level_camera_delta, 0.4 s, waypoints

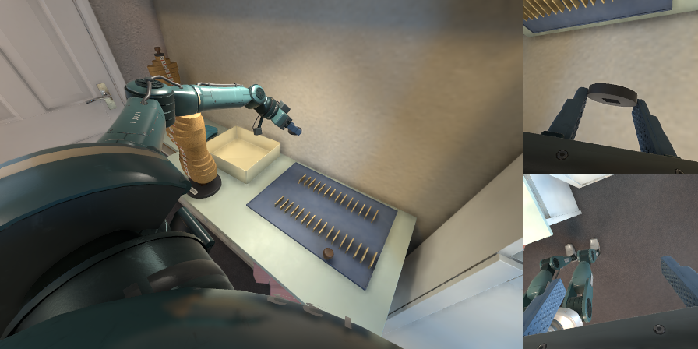R 444 183 -153, 0 100 0, 69 0 -72, 110. L 124 355 659, 72 65 24, -32 1 95, 52. Base. Head 46 42. Camera 642, 0 67 74, 100 0 0

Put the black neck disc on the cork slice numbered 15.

R500500500 L376432460499496501495 B500500500
